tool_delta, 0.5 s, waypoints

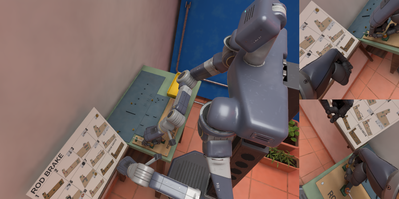R 7 980 516, 0 100 0, -100 0 -7, 5, tips 17 32 105, 20 60 108, 7 44 72, -10 40 64, -22 40 57. L -89 940 360, 0 100 0, 66 -1 -75, 0, tips 21 -44 80, 18 -47 124, 6 -44 74, -10 -40 66, -22 -39 60. Base. Camera 1005, 0 76 65, 100 0 0

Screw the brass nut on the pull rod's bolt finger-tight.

R500500500500500500495t496509499i503490498m500500499r500500499l500500500 L501500500t501500501i500499500m500500500r500500500l500500500 B500500500
